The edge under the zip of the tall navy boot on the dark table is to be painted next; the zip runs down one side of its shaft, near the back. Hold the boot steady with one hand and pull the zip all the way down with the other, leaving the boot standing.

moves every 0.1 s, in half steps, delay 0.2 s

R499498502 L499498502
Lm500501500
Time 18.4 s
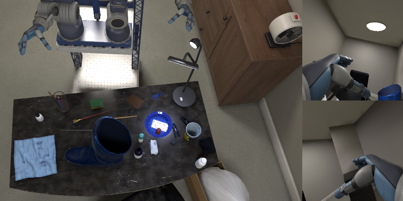C565 R405736408539520410417464457081t513490603i518589604m503590605r489590602e412705535 L552742458446516418429544555081t513510603i518411604m503411605r489410602e495702510

Li498500500m500516499r500509501
Li496500500m500537488r500536496
Li496500500m501547468r502554473
Li497500500m502535463r502544457
Lm501515473r502520462
hold
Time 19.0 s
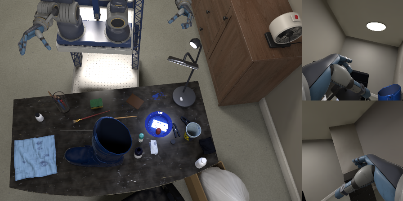C565 R405735408539520410417464457081t513490603i518589604m503590605r489590602e412705535 L552742458446516418429544555062t513510603i514411604m504460577r491464578e495702510

Lm500501494r500501494
Rt500501500i500499500m500499500r500499500 Lt500499500i500501500r500499496
R507502495503502499500t500512501i500488501m500488500r500488500 L497500496502500501500t500488501i500511501
R518504482505504498500t500511501i500486501 L492498485506500501500t500485501i500515501
R534508464511506497500t500514500i500487500m500488500r500489500 L487498469513500505500t500486501i500515501
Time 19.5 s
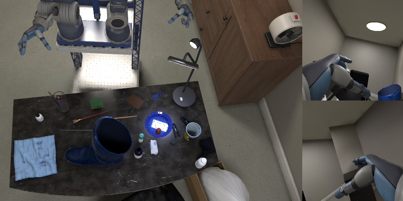C565 R406736408538520410417464457080t513493604i518585605m503586605r489586602e413705535 L552742458446516418429543555055t513507604i513415605m505464563r491466556e494702510

R552512443515508497500t500512500i500489500m500488500r500489500 L479498453520498506500t500488500i500513500
R562514431518510496500t500513500i500488500m500488500r500488500 L477498443521498506500t500487500i500512500
R567516426521512495500t500506500i500495500m500488500r500488500 L475498440523498507500t500488500i500512500
R570518426522512493500t500505500i500495500m500495500r500495500 L476500438526498507500t500490500i500505500
R570518426522512493500t500503500i500497500m500496500r500496500 L477502439526498507500t500499500i500504500
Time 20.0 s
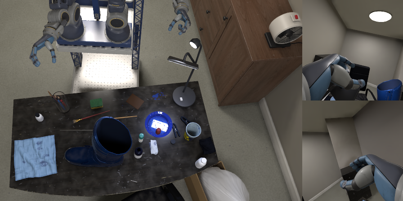C565 R419739392532532411413473459041t513512604i518566605m503566605r490567602e417702519 L547742445445527421426530561023t513486605i513437605m505464563r491466556e485701508

R569518427521512495500t500503500 L477502439523498507500t500497500
R569518427522510496500t500503500i500498500 L477504439523498507500t500497499i500506499m500500499r500500499
R567518426523510494500t501514498i500491499m500495499 L480504438526498507500t501485496i501516496m500500498r500500498
R567516426522512493500t500505499i500496499m500498499 L480506438526498507500t500493499i500506499m500500499r500500499
R569516427521512495500t500498500i500502500m500501500 L480506438523498507500t499503501i499495501m500500501r500500501
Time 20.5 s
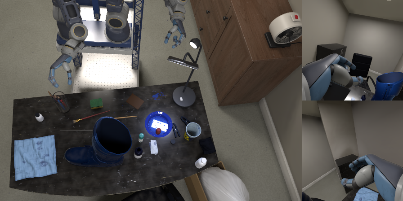C565 R438745372525548416408486464030t513518604i518560605m503562605r490563602e413703489 L541744428444541428424510565010t513477604i513446604m505464562r491466555e479701507

R570516426521512495500 L482508439523498507500t499507502
R567516426519510494500 L484510440526498507500
R566514428518510496500 L484510440524498506500
R561512434518510496500 L485508445521498506500
R553510440516510495500 L488508453520498506500
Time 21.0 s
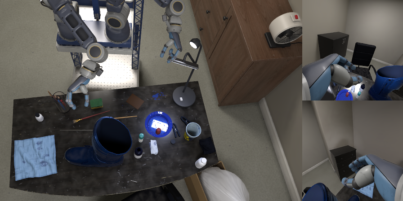C565 R456750352519562424404497473033t513517604i518562605m503562605r490563602e419717457 L537747411442553438423490563014t512479605i513442605m505464563r491466556e482701505

R539506455511506497500 L489506465513498505500
R526504471505504498500 L492504476510500503500
R512498486503502499500 L497502489
R505498496 L498500499502500501500
R499496502498500499500
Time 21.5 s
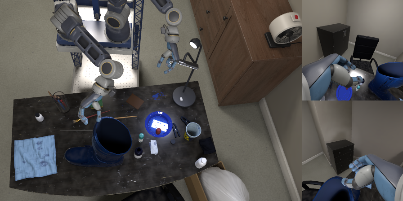C565 R465753341517570430402502478033t513517604i518562605m503562605r490563602e432732443 L535749402441558444423480561014t512480605i512442605m505464563r491466556e487701502

L498498504
hold
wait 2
R497496505 L497498505
hold
hold
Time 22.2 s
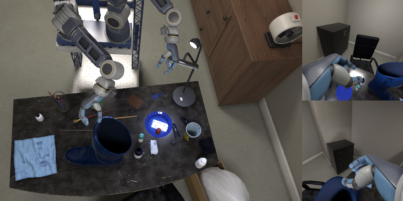C565 R465753341517569430402502478033t513517604i518562605m503562605r490563602e432731443 L534749402441558444423480561014t512480605i512442605m505464563r491466556e487701502

hold
L499498502
L498500499
L496504494500498500500
L495512484500496500500
L492520476500492500500
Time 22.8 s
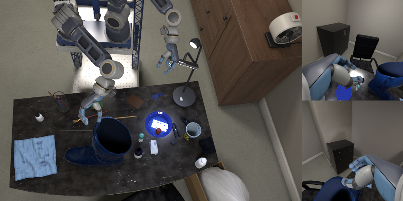C565 R465753341517569430402502478033t513517604i518562605m503562605r490563602e431731444 L534750402441558444423480561014t512480605i512442605m505464563r491466556e487701502

L490526468498490499500
L484530460498488499500
L480536456498486499500
L474542453498486499500e526506484
L468544452498484499500e530506481
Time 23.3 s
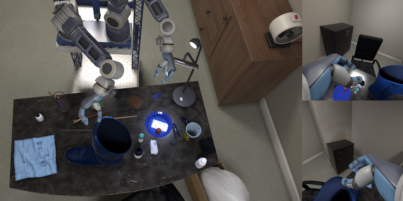C565 R465753341517569430402502478033t513517604i518562605m503562605r490563602e431731444 L532756393446558439418480554014t512480605i512442605m505464563r491466556e489702500

L465544455498482499500e527508478
L456546455497482496500
L451546459496482495500
L445544467496480495500
L443540475496480495500
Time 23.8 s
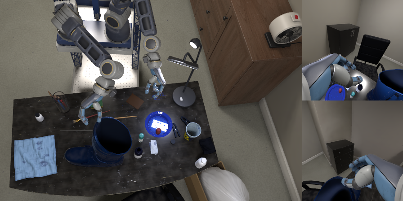C565 R465753341517569430402502478033t513517604i518562605m503562605r490563602e431731444 L521770378458557430410483540014t512480605i512442605m505464563r491466556e498704493

L440534481494482495500
L441530488494484495500e516514465
L439524496493484492500e516514465
L440518503493484492500e515514467
L444512508492486494500e512514468
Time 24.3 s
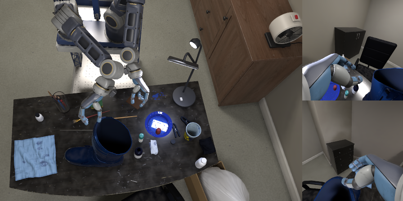C565 R465753341517569430402502478033t513517604i518562605m503562605r490563602e431731444 L508779373471555422404488527014t512480605i512442605m505464563r491466556e501707486

L449510512492488494500e511514470
L454504515490490493500e510514471
L459500515492490494500e507512474
L465498516494492495500e506510476
L472498515493494496500e506508480
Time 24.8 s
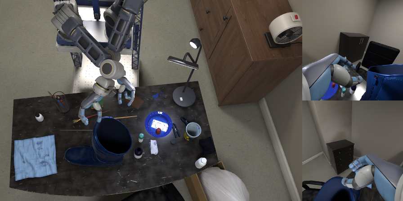C565 R465753341517569430402502478033t513517604i518562605m503562605r490563602e431731444 L493782375485550415401497515014t512480605i512442605m505464563r491466556e504711477

L478496511495496497500e503508486
L485496508496498498500e501506489
L492496507e501504494
L497498505498500499500
hold
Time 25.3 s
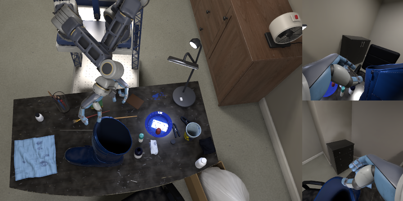C565 R465753341517569430402502478033t513517604i518562605m503562605r490563602e431731444 L488781377489547412401499512014t512480605i512442605m505464563r491466556e505712474

hold
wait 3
L501496503
hold
hold
R503512495t500499500i500501500m500501500r500501500 L499504493t500497500i500502500
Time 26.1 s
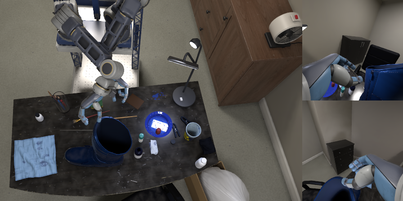C565 R465753341517569430402502478033t513517604i518562605m503562605r490563602e431731444 L488781377489547412401500512014t512480605i512442605m505464563r491466556e505712474

R507528486 L498510486t501494499i501504499r500500499
R512544477 L498518477t502484496i502514496m500500498r500500498
R513548475500502500500t500505500i500495500m500495500r500495500 L499522470t500495499i500504499m500499500r500500499
R511550474t500505500i500495500 L499524466t501489497i501510497m500500498r500500499
R507546477i500495500m500495500r500495500 L499524466t499508502i499494502m500500501r500500501
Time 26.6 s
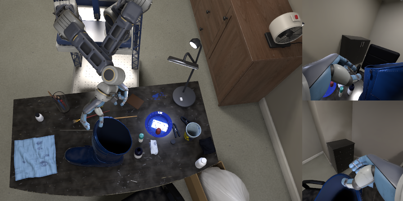C565 R467761336516570430402502479033t513517604i518562605m503562605r490563602e434737439 L488785372489547412401500512000t514469602i514451603m505464561r491466554e507716467

R505534482t500503500i500495500m500495500r500494500 L500520469
R503522490t500503500i500495500m500497500r500494500 L500518473
R502512496t500503500i500495500m500501500r500500499 L498514481
R504510500t500503500i500495500r500502500 L499510488
Rt500504500i500499500
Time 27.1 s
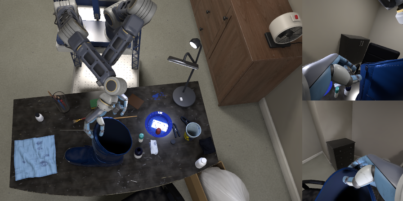C565 R468769332516569430402501480020t513523604i518554605m504556605r490556602e437743436 L488791364489547412401500512009t512476604i513445605m505464562r491466555e509723458

L500498500
Rt500504500
Rt500504500
hold
Rt500503500
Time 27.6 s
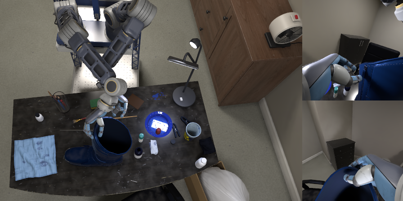C565 R468769331516569430402501480016t513528604i518555606m503559605r490558602e437743436 L488792363489547412401500512010t513477604i513445605m505464562r491466555e510724457

Rt500503500
Rt500503500i500499500
Rt499503500
Rt500506497i499494498m500498499r500499500
Rt502518491i499486495m500494498r500497499
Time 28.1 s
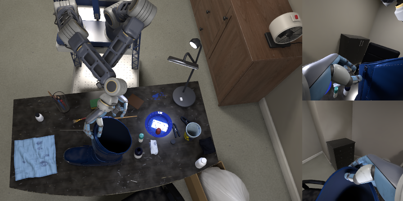C565 R468769331516569430402501480012t513532604i518555606m503559605r490559602e437743436 L488792363489547412401500512010t513477604i513445605m505464562r491466555e510724457

Rt504528484i499480492m500490497r500495499
Rt505529482i499478491m500490497r500494499 L498498499
Ri498479491 L497498496e505508494
L496500491
L495500484
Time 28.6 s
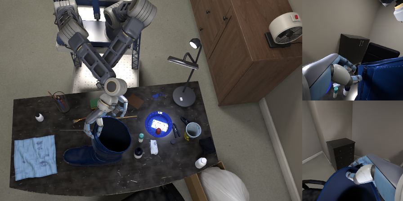C565 R468769331516569430402501480006t512536602i518552605m503556604r490558602e437743436 L488792363489547412401500512010t513477604i513445605m505464562r491466555e510724457

Ri494482492 L495500479
L497500480
L497500483
Ri500479491r500494498 L497500485
L500498491
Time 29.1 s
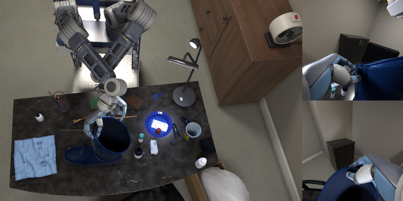C565 R468769331516569430402501480006t512536603i515552605m503556604r489556602e437743436 L487792357489547412401500512009t512476604i513445605m505464562r491466555e510727453

hold
hold
Lt500497500i500502500
Lt500495500i500504500
hold
Lt500495500i500505500
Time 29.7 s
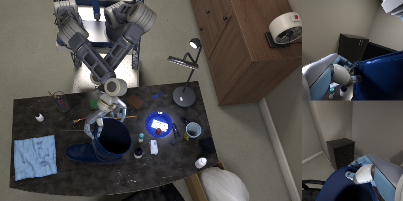C565 R468770331515569430402501480006t514535603i520552605m503555604r489555601e437743436 L487792356489547412401500512007t512474604i513445605m505464562r491466555e509727453

Lt500496500i501505500
Lt500496500i501506500
Lt500496500i500501500
Ri496479490r501497500 Lt500498500i500502499
Lt501489496i502515495m500500499r500500499
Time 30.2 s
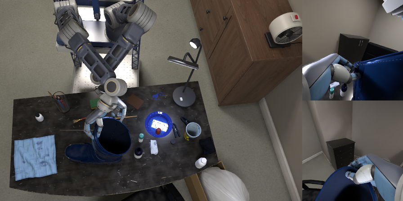C565 R468770331515569430402501480006t514535603i520552605m503555604r490556601e437743436 L487792356490547412401500512000t513469605i513447606m505464562r491466555e509727453

Lt503476488i506529487m500500497r500500497
Lt505466478i508537476
Li508536477m500500497
Lt504467479m500500497r500500498
Li508536477r500500498
Lm500500497r500500498
hold
Lm500500497r500499498
